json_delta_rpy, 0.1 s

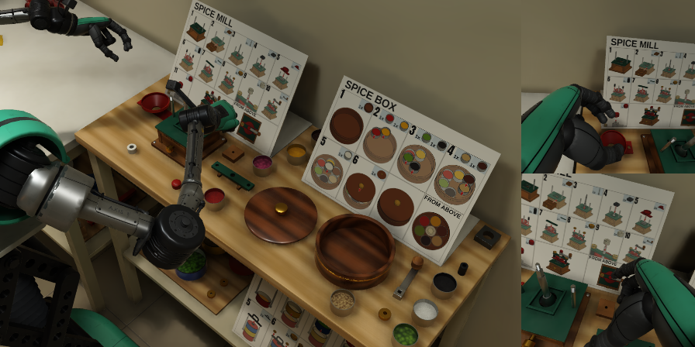R 552 -128 151, 11 44 -89, 99 -9 8, 71, tips 15 -12 123, 15 105 124, 6 44 75, -10 40 66, -21 39 60. L 547 203 226, 17 -65 -74, -97 -24 -1, 39, tips 15 -20 125, 24 -73 126, 6 -73 125, -10 -40 66, -22 -39 59. Base. Camera -265 -1013 1231, 52 46 -72, 66 -75 0

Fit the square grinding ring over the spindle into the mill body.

{"right": {"position": {"x": -1.8, "y": -15.2, "z": -5.5}, "rotation": {"roll": 3.3, "pitch": 0.8, "yaw": -2.0}}, "left": {"grip": 0.41}}
